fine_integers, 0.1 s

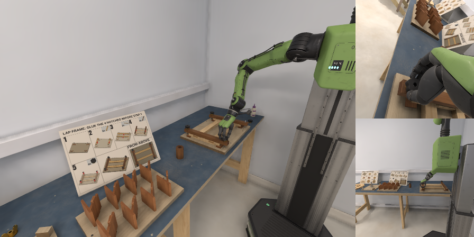R 283 -387 89, 0 0 -100, 100 -7 0, 28, tips 13 24 124, 23 67 125, 5 68 125, -10 42 57. Base. Camera 1039 111 567, -57 -73 -37, -78 62 -3
28290,-38695,8876,22967,21416,66,2798,1348,2445,12387,2263,6679,12509,498,6807,12476,-978,4159,5728,0,0,0

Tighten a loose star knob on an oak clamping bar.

28346,-38731,8839,23991,20297,47,1326,1970,6380,10682,2043,4554,11733,497,4899,11673,-975,4164,5717,-5,0,-5
